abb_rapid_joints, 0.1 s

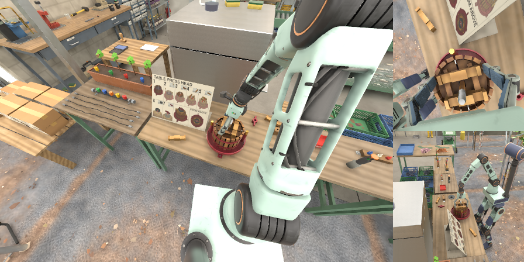R joints 2 27 2 119 22 33 -96, 462 56 951, 5 22 -97, 97 -23 0, 128. Torso joints 415. Base. Camera -9 145 1540, 56 8 -82, 14 -99 0
MoveAbsJ [2.3,27.1,1.8,118.9,21.8,33.4,-95.7], vmax, fine, tool0;
g_MoveTo 128.2;
Set_torso [415.1];
Set_base [0.0,0.0,0.0];

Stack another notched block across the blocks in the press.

MoveAbsJ [2.2,26.7,1.8,118.8,21.6,33.9,-95.5], vmax, fine, tool0;
Set_base [-0.2,-0.1,0.0];
